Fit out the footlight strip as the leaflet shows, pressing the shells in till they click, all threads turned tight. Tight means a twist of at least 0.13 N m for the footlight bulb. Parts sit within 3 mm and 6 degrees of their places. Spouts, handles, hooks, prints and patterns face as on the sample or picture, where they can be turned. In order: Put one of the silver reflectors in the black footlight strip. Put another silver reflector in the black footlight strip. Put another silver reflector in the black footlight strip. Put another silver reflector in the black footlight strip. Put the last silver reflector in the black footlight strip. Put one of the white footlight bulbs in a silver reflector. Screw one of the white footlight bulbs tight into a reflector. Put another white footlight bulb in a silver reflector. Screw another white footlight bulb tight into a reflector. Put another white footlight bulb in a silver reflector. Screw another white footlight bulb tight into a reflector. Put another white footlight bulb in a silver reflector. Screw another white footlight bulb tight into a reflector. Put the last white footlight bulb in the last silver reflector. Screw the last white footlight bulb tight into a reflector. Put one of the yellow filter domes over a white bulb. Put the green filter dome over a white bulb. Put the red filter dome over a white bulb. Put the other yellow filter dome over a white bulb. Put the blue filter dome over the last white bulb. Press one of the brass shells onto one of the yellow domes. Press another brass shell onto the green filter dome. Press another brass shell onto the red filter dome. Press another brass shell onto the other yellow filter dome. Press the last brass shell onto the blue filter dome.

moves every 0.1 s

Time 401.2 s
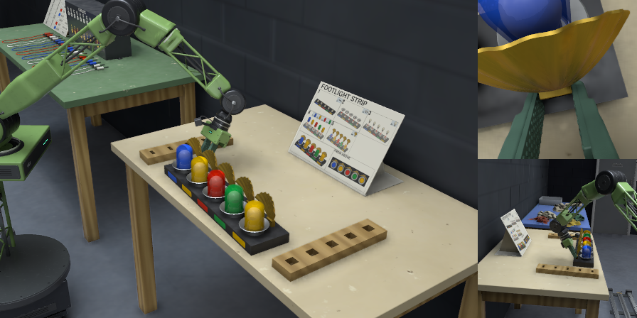C527 R466739701454585473449499586028e405614733

hold
R499504500
R498508499
R497511499
R496515499
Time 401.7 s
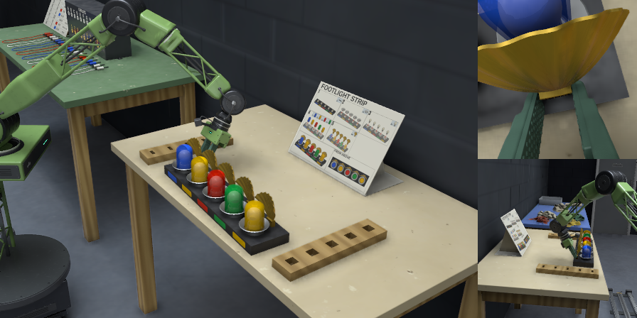C527 R466739701454585473448500586028e405614733

R496518498
R495520498
hold
hold
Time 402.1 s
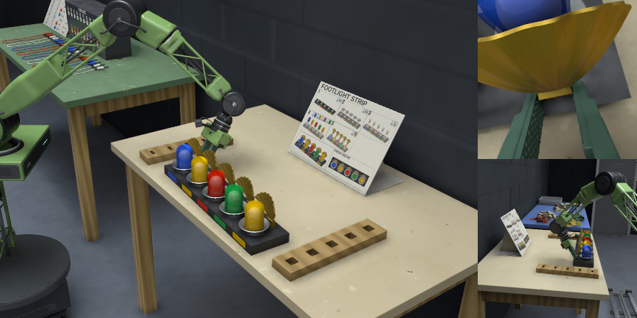C527 R465740701454584472449500586029e406615733

hold
R497512500
R499506500
R500502501
R500498501
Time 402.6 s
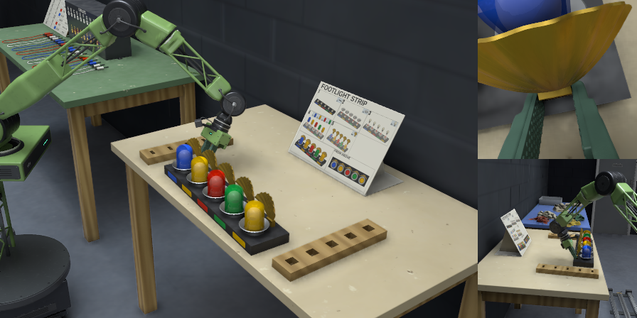C527 R465740701454584472449500586028e406615733

R501498501
hold
hold
R501498501501500499511
hold
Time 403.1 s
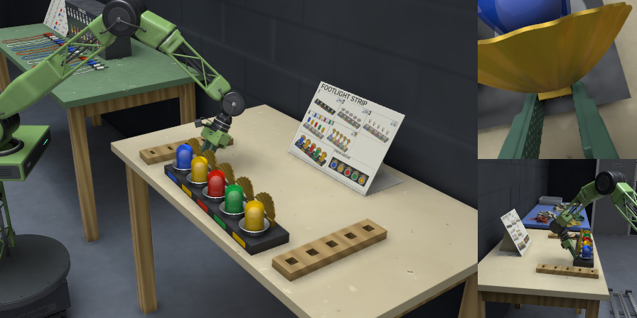C527 R465740701454584472449500586028e405614733

hold
hold
hold
hold
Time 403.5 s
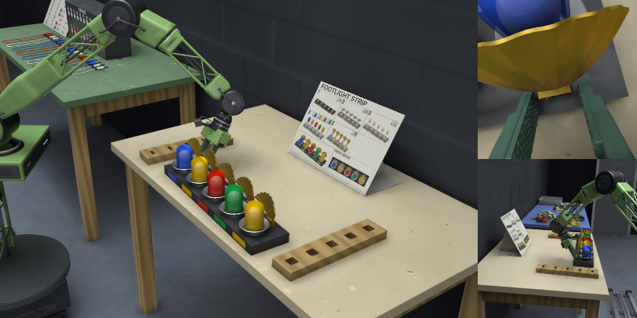C527 R466740702455585473449500586040e405614733

R505490504
R510478507
R510466506
R506459503
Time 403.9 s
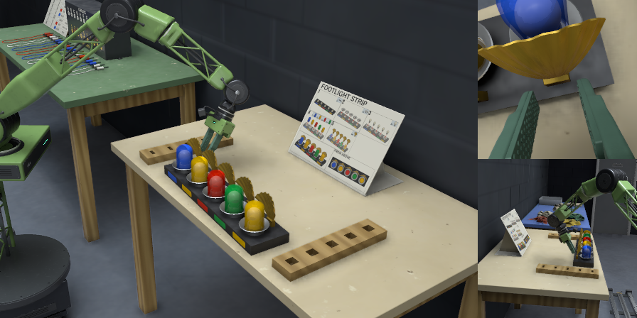C527 R469729704455585473449500586040e403612735

R502449502
R500442500
R499441499
R499444499
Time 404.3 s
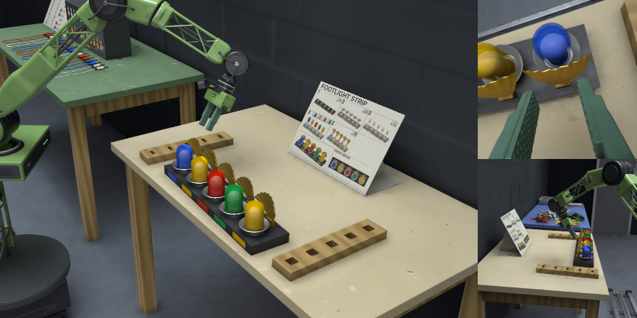C527 R469707704455585473448500586040e395602736

R499456500
R499471500
R500486499
hold
